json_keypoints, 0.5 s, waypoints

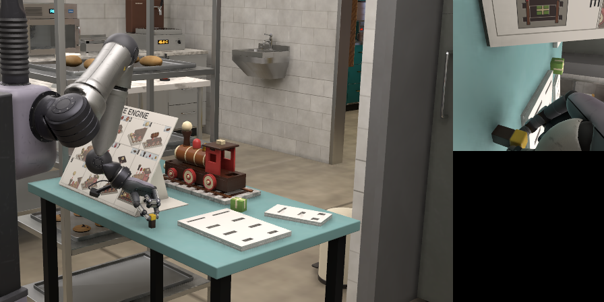R 321 -195 32, -20 -61 -77, 95 -31 0, 5, tips 13 27 104, 13 52 105, 6 37 57, -9 34 52. Base. Camera -1095 -1258 615, 84 50 -22, 51 -86 2
{"arm": {"points": [344.7, -122.0, 124.1, 309.0, -191.1, 32.0, 332.4, -198.9, 32.0], "thumb": [12.7, 26.7, 104.2], "index": [12.9, 51.6, 105.1], "middle": [5.7, 36.5, 57.4], "ring": [-8.5, 33.8, 51.5]}, "base": [0.0, 0.0, 0.000]}

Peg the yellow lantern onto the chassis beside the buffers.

{"arm": {"points": [347.3, -119.6, 145.5, 313.8, -189.5, 53.4, 332.8, -195.8, 53.4], "thumb": [13.6, 31.5, 102.7], "index": [14.1, 45.9, 103.2], "middle": [5.7, 37.5, 55.6], "ring": [-8.5, 34.8, 49.9]}, "base": [0.1, 0.0, 0.000]}
